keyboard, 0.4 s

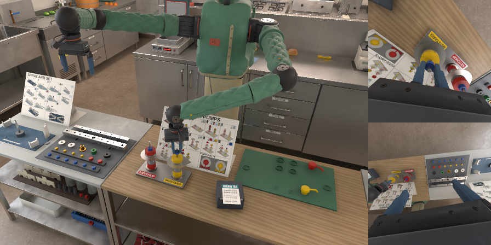R -438 460 1095, 0 100 0, -97 0 24, 110. L -33 863 1060, 2 100 1, -99 2 -10, 23. Base. Camera 1044, 0 55 84, 100 0 0

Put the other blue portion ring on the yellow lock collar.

L> a1 f21 z13
